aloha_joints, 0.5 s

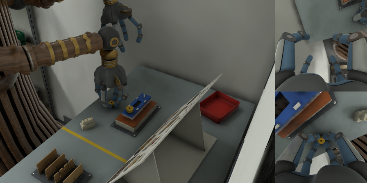R joints -34 -25 11 114 4 -89 -122, 338 -173 820, 0 -1 -100, -83 56 0, 21, tips 0 -20 179, 20 1 178, 0 21 179, -20 -1 179. L joints -9 -17 -15 127 -3 -93 96, 431 47 973, 27 -14 -95, -29 -95 6, 108, tips 0 64 179, 64 0 179, 0 -64 179, -64 0 179. Torso joints 597. Base. Camera 246 -990 1485, 19 78 -60, 97 -22 2
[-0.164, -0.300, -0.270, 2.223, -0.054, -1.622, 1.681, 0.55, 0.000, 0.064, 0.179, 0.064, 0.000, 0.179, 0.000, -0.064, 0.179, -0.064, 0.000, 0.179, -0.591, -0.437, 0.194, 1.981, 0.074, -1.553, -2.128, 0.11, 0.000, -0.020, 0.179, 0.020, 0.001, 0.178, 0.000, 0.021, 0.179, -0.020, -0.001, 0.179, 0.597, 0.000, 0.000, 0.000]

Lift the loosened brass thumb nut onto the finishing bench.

[-0.164, -0.299, -0.270, 2.222, -0.054, -1.622, 1.680, 0.55, 0.000, 0.064, 0.179, 0.064, 0.000, 0.179, 0.000, -0.064, 0.179, -0.064, 0.000, 0.179, -0.592, -0.437, 0.195, 1.977, 0.074, -1.546, -2.130, 0.13, 0.000, -0.022, 0.179, 0.023, 0.001, 0.179, 0.000, 0.023, 0.179, -0.022, -0.001, 0.179, 0.597, 0.000, 0.000, 0.000]
